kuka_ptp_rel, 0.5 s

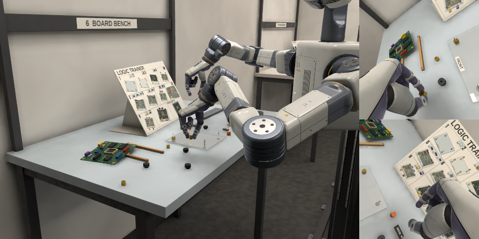R joints 83 79 -69 129 -110 77 -129, 470 -310 162, 0 0 -100, 100 0 0, 14, tips 15 27 124, 15 67 126, 7 43 74, -10 40 66, -22 39 60. L joints 66 27 -68 117 42 -91 58, 506 15 79, 0 0 -100, -94 33 0, 0, tips 15 -36 124, 16 -58 125, 7 -45 63, -10 -43 56, -22 -42 51. Torso joints 594. Base. Camera 573 1092 433, -3 -96 -27, -100 3 0

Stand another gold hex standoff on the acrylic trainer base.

R: PTP_REL {A1 0.05, A2 -0.17, A3 0.01, A4 -0.01, A5 -0.04, A6 0.17, A7 0.10}
R: GRIP(12.9)
L: PTP_REL {A1 -1.93, A2 -8.20, A3 -4.36, A4 0.14, A5 -2.03, A6 2.57, A7 -3.00}
L: GRIP(0.0)
